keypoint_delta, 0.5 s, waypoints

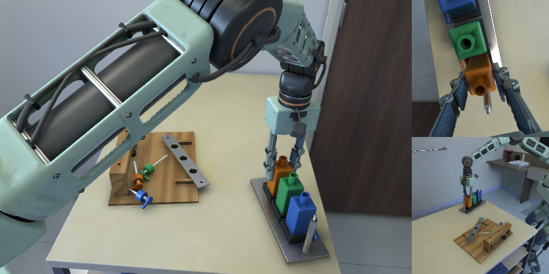R 185 530 628, 0 100 0, -98 0 -20, 41. Base. Camera 623, 1 57 82, 100 -2 0

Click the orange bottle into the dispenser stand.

R500503500489500498511500502 B500500500
